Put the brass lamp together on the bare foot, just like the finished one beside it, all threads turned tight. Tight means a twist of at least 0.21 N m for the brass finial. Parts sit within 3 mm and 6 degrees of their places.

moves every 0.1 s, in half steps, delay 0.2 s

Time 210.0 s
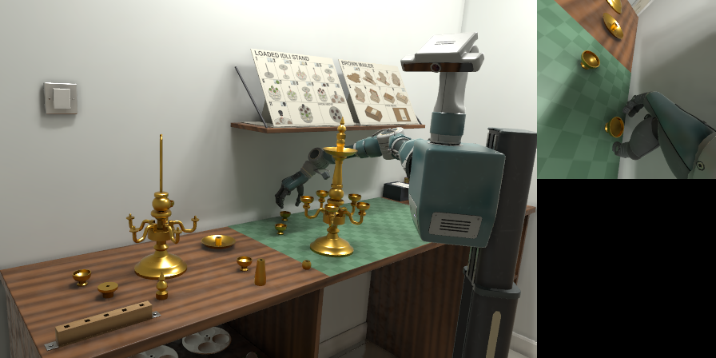C512 R529616682490597523409501459058t515510625i524583625m506584626r490540566l479539559e614541633

R499500496
hold
hold
hold
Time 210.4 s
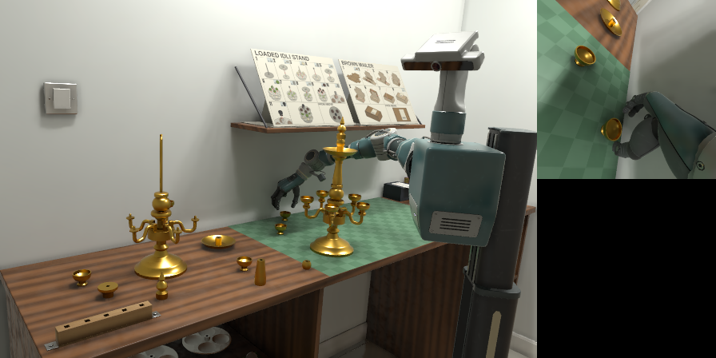C512 R526617683490597524409500459058t515510625i524583625m506584626r490540566l479539559e610542633

hold
hold
R505494493
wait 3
R503496495
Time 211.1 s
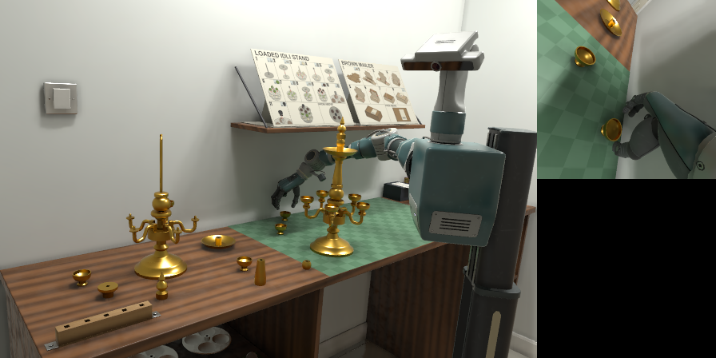C512 R526617682490597524409500459058t515510625i524583625m506584626r490540566l479539559e611542633

R505494493
hold
R505498496
R502500496
hold
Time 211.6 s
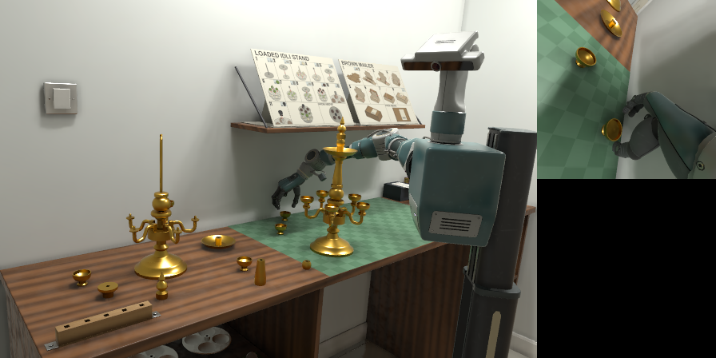C512 R527617682490597524409500459058t515510625i524583625m506584626r490540566l479539559e611542633

hold
hold
R505508496e498512501
R508518497501500502500t500503500i500497500m500497500
R509526495i499498500m500498500
